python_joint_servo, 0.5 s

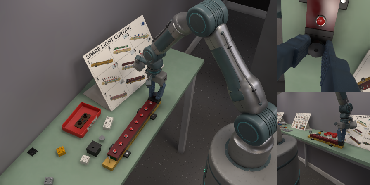R joints 23 38 109 0 33 79, 513 -203 66, 0 0 -100, 98 -21 0, 24. Torso joints 245. Base. Camera 75 899 1276, 30 -64 -71, -91 -42 0
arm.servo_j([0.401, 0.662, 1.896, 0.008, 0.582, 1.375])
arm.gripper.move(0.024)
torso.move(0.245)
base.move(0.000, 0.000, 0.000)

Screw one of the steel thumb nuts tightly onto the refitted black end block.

arm.servo_j([0.418, 0.654, 1.912, -0.018, 0.575, 2.527])
arm.gripper.move(0.000)
